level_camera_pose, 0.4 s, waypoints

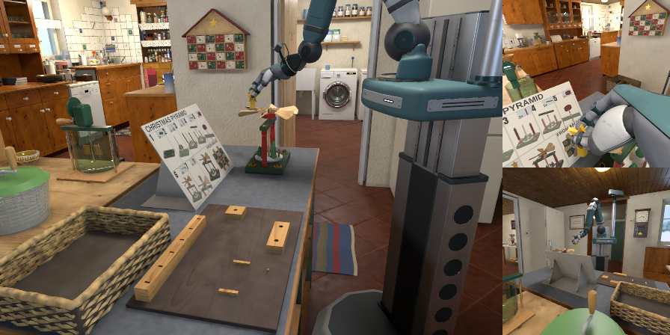R 2 157 1201, -67 72 -20, -30 -1 95, 1, tips 15 38 124, 21 55 125, 4 54 126. Base. Camera 479, -1 34 94, 100 3 0
R500539550433572480470499595001t500500500i500500500m500500500 B500500500

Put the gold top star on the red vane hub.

R515540584430571501499497600000t501512496i500492497m500496498
